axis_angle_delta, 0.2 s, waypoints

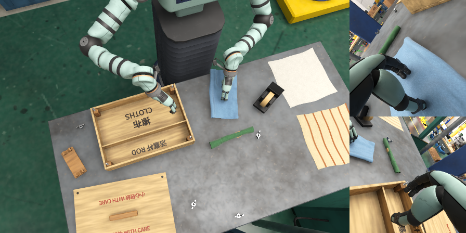R 471 -263 1043, 0 0 -100, 82 57 0, 46, tips 12 10 104, 17 69 105, 3 69 105. L 426 45 864, 3 -1 -100, -93 36 -3, 56, tips 12 -5 104, 18 -73 105, 4 -73 105. Base. Camera 849 -361 2091, -29 10 -95, 31 95 1

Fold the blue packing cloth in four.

right position: 0.0 0.0 -0.1; rotation: -0.79 0.57 0.21 0.1; gripper: 4.6; thumb: 0.0 0.0 0.0; index: 0.0 0.0 0.0; middle: 0.0 -0.1 0.0
left position: 0.0 0.0 -0.2; rotation: -0.09 -0.95 -0.28 0.2; gripper: 5.4; thumb: 0.0 -0.3 0.0; index: 0.0 0.2 0.0; middle: 0.0 0.1 0.0
base: 0.0 0.0 0.0
